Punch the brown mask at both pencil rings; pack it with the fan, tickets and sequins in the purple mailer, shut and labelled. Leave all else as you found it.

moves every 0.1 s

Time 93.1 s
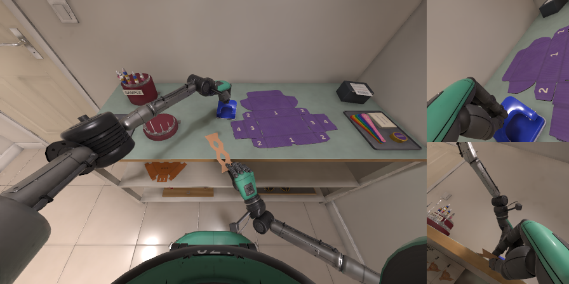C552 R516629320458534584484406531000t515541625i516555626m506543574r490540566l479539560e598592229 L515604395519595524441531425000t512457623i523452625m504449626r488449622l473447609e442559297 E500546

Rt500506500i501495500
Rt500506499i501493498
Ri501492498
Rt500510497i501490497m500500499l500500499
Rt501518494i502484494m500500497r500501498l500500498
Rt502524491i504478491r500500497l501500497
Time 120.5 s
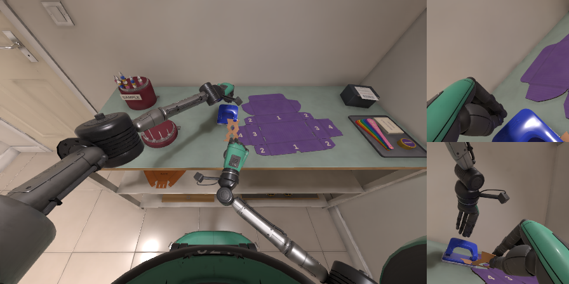C552 R518615341506545589533415540000t514541626i516553626m507545563r490543556l478542551e571603232 L518606399517592536461540417000t512454623i521449626m503447627r488449622l473447609e445559297 E500546

R499500497 L462483467497495501500t504499500i500503499
R498499491 L458481463496495501500t504498499i499504498m501504497
R498499487 L457482461495495502500t504498500i499502499
R498500487 L457482461495495502500t503502500i500500499m500503498e448492483
R500494483501496500500 L457482461496495502500i501499500e451489480
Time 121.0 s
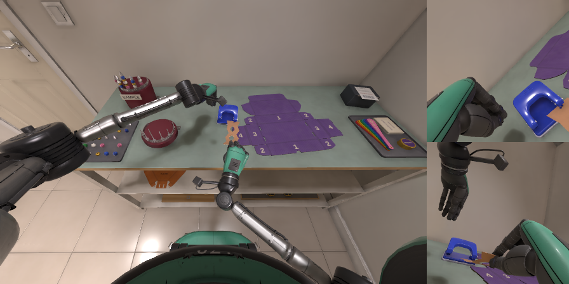C552 R518615337506545589533415540000t514541626i516553626m507545563r490543556l478542551e572603229 L497597380512594532468534412000t512454623i521451625m504447627r488449622l473447609e415559290 E500546

R501485476503489499500 L457482462496495501500t503502500m500502499
R503479476504483499500e547483492 L457481462495495501500t502501500m500502499
R506481483505478499500e554477500 L457482461495495502500t502500500
R508483490505475499500e555472507 L458482462495494502500m500502499
R508484492506475498500 L458482462495494502500
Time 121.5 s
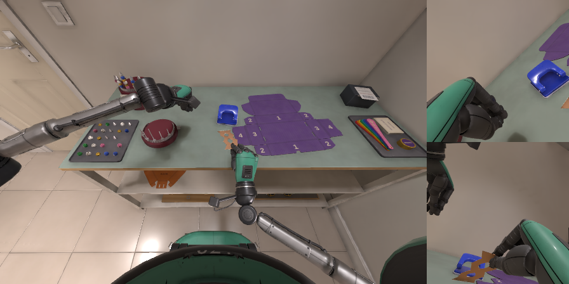C552 R519607328482539590520412542000t514541626i516553626m507545563r490543556l478542551e595594227 L476589361508596528476529407000t512455622i522452625m503448626r488449622l473447609e393553276 E500546

R507484493506475498500 L468487471496496502500i501498501
R507484493506475499500 L484493486
R506489495504481499500 L496499497t501501500
Lt501501500
R501499500500497500500 L500500500499500500500
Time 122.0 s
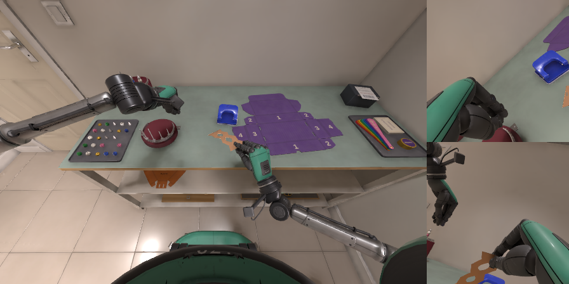C552 R521600324449533580501408539000t514541626i516553626m507545563r490543556l478542551e612579232 L466584352505597524480525405000t512455622i523450626m503448626r488449622l473447609e387549269 E500546

hold
hold
hold
R500500501 B499501500
B497508500
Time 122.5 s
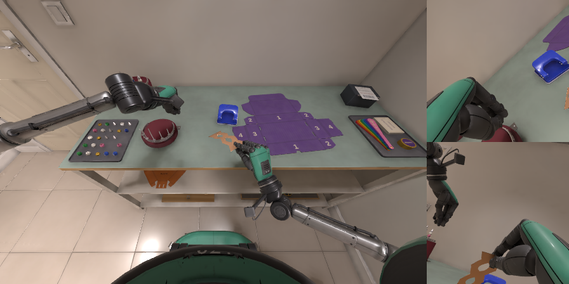C552 R521600324448533579501408539000t514541626i516553626m507545563r490543556l478542551e612579232 L466584351505597524480524405000t512455622i523450626m503448626r488449622l473447609e387549269 E500546

B492518501
B487529502
B484535502
L496499498 B483537502
B484534502
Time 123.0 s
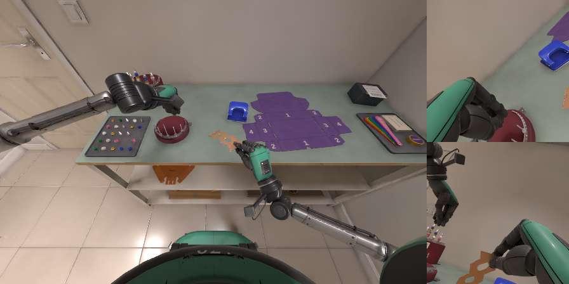C552 R521599324448533579501408539000t514541626i516553626m507545563r490543556l478542551e613579233 L466584352505597524480524405000t512455622i523450626m503448626r488449622l473447609e388549269 E500546

B488527502
Lm501502499 B493516501
hold
hold
hold
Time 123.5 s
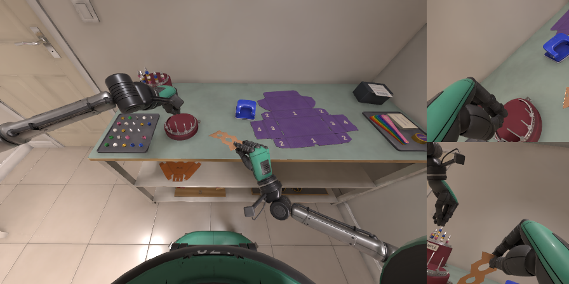C552 R522599324449533579501408539000t514541626i516553626m507545563r490543556l478542551e613579233 L466584352505597524480524405000t512455622i523450626m504448626r488449622l473447609e388549269 E500546

hold
hold
hold
hold
hold
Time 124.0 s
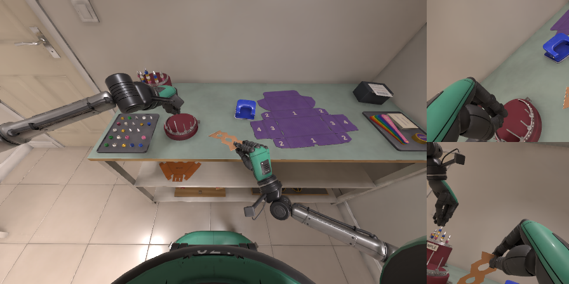C552 R521599324448533579501408539000t514541626i516553626m507545563r490543556l478542551e613579233 L466584352505597524480524405000t512455622i523450626m504448626r488449622l473447609e387549269 E500546

R502515495499503501500
R502529490499506501500 Lm500502499
R501536488499507501500
R501536489499505501500
R503537490499503500500
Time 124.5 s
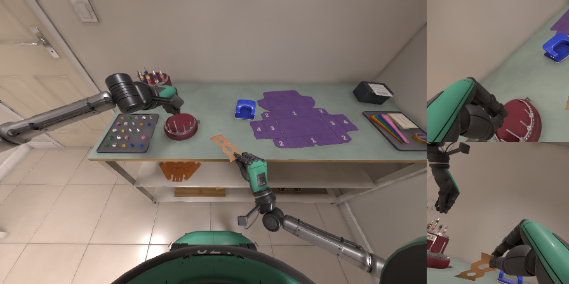C552 R522613320455533583506409540000t514541626i516553626m507545563r490543556l478542551e607585229 L466584352505597524480524405000t512455622i523450626m504448626r488449622l473447609e387549269 E500546

R503536492
R502527495
R501517498
R500512499
R500510500
